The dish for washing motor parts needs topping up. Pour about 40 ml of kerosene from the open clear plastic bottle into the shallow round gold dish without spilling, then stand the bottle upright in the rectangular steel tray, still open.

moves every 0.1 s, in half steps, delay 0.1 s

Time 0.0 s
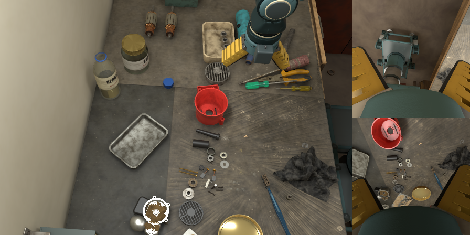C560 R550657374500600500600500493087e619559372 L667652250500600500400500507087e722575307

hold
R487504503503496503500
R467510509507492506500
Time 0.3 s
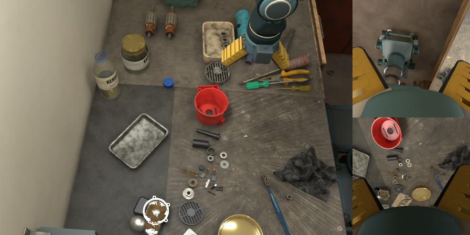C560 R549657374499600501600501494087e618560372 L667652250500600500400500507087e722575307

R445518514513488507500
R430522519518484510500
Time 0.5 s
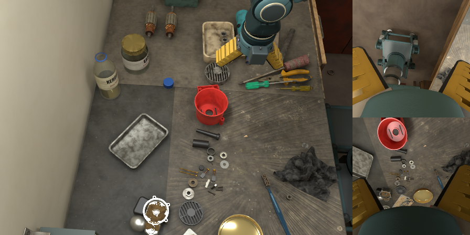C560 R543659376497600505600504498087e614561372 L667652250500600500400500507087e722575307

R423524521520480513500
R417526522521476515500
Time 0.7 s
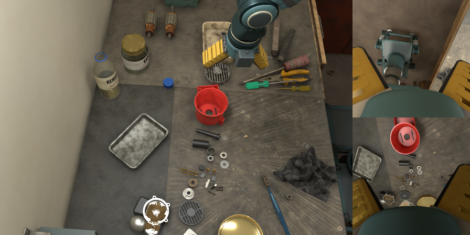C560 R535662378492599512600508506087e608564371 L667652250500600500400500507087e722575307

R415526523523476516500
R419526522525476516500
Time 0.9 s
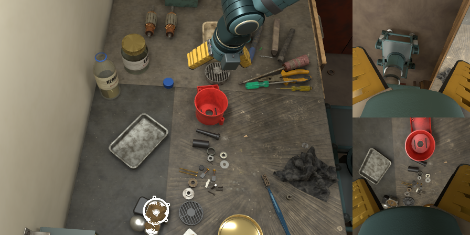C560 R526665381485597519598512516087e602568370 L667652250500600500400500507087e722575307

R423526521525476516500
R426524520523476518500
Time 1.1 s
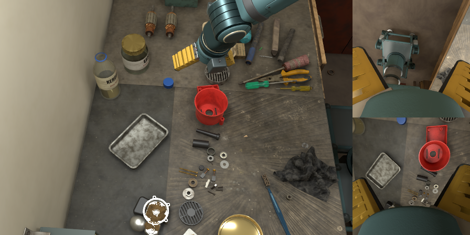C560 R518668383478594526595515526087e596571369 L667652250500600500400500507087e722575307

R430524519523476518500
R434524518523476516500
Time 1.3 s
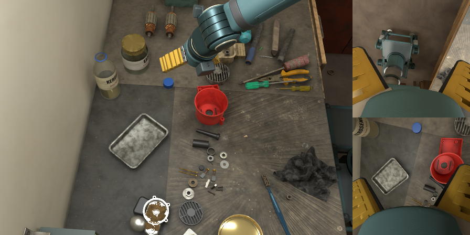C560 R510670385470590531592519536087e592575368 L667652250500600500400500507087e722575307

R436522518523476516500
R441522517523476516500
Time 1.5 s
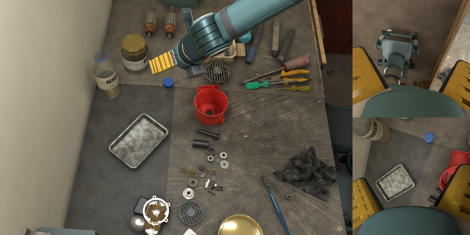C560 R503673387462585536587520545087e588579366 L667652250500600500400500507087e722575307

R443522517525476518500
R447520514525478518500e470534470
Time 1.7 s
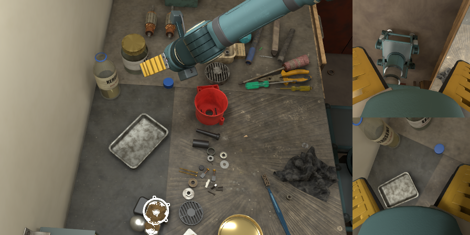C560 R497675389454579539581521554087e584582363 L667652250500600500400500507087e722575307

R452520513523476516500e472538463
R454520514523476516500e471544446
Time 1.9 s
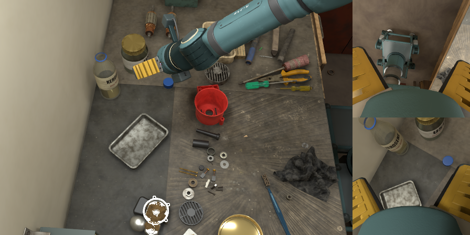C560 R491678390446573542575520563087e581587360 L667652250500600500400500507087e722575307

R461514509521478515500e477540447
R470512505518482512500
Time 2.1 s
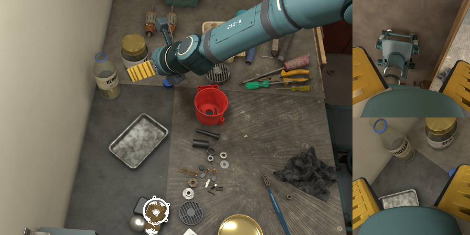C560 R487679391438566542568518571087e578591354 L667652250500600500400500507087e722575307

R476512507516484510500
R475512509518484510500
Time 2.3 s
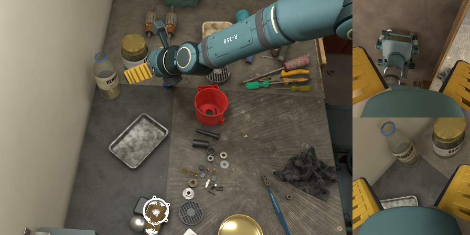C560 R484681392434562542563516576087e576594353 L667652250500600500400500507087e722575307

R473514510520480513500
R472516506521476515500
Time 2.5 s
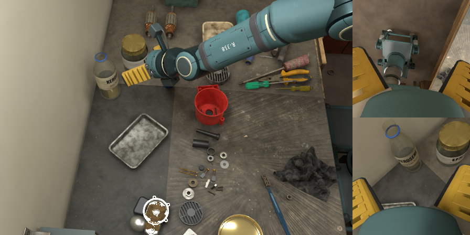C560 R481682393428556542557513581087e574596356 L667652250500600500400500507087e722575307

R474516504523476516500
R479514503521476515500
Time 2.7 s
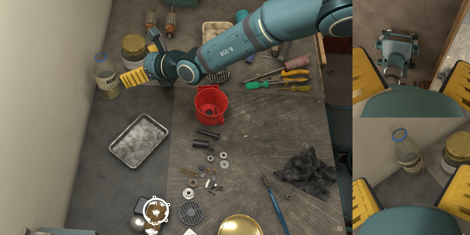C560 R479684394422548540549509587087e572599360 L667652250500600500400500507087e722575307

R485512505520478513500
R488512506518482512500
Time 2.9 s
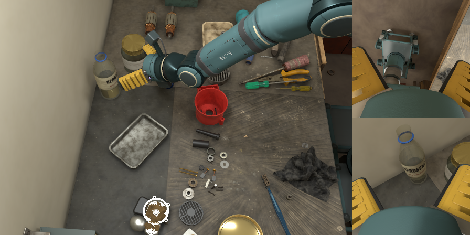C560 R477686394416541536541505591087e570601362 L667652250500600500400500507087e722575307

R493508503514486509500
R496506499509490506500
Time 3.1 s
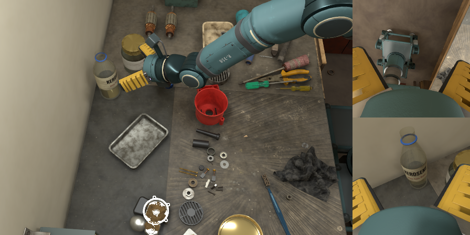C560 R476687394413536534536501593087e569603363 L667652250500600500400500507087e722575307

hold
R500500502
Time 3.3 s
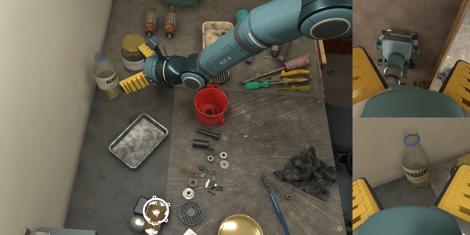C560 R476687394412534532534500594087e569604364 L667652250500600500400500507087e722575307

hold
hold
R484512507
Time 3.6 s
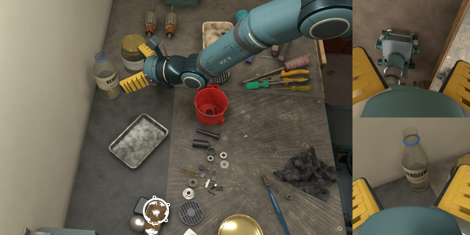C560 R476687394412534532534500594087e569604364 L667652250500600500400500507087e722575307

R468526515
R453540524
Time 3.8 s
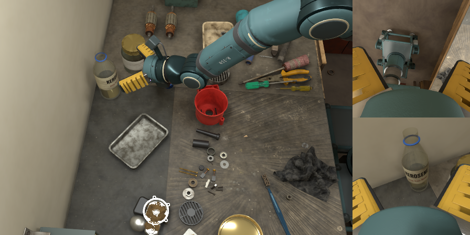C560 R473688395412534532535500594087e567608364 L667652250500600500400500507087e722575307

R447544527
R445546526
